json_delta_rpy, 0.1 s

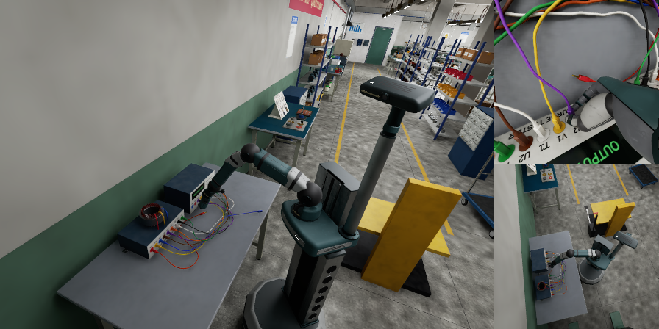R 466 -519 53, 8 -85 -52, 45 49 -74, 4, tips 17 34 124, 16 61 125, 7 45 63. Base. Camera 698 741 1108, -33 -79 -51, -94 34 8

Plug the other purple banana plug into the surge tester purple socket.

{"arm": {"position": {"x": -5.8, "y": 2.8, "z": -0.1}, "grip": 0.06, "thumb": {"thumb_x": 0.2, "thumb_y": -3.3, "thumb_z": 0.2}, "index": {"index_x": -1.0, "index_y": 0.0, "index_z": 0.0}, "middle": {"middle_x": 0.0, "middle_y": 0.0, "middle_z": 1.9}}}
